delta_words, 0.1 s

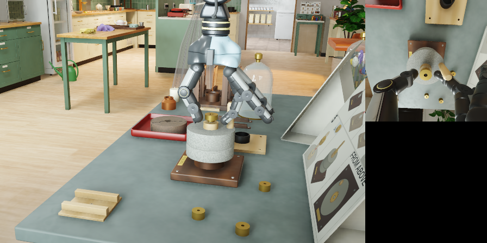R 71 251 868, 0 100 0, 97 0 -22, 38, tips 0 -32 176, 30 125 157, 0 30 178, -30 123 158. Camera 1190, 1 30 96, 100 -2 0

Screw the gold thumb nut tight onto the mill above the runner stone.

R left 1 away 3 ccw 28 close 1t500500500i500501500m500499500r500501499
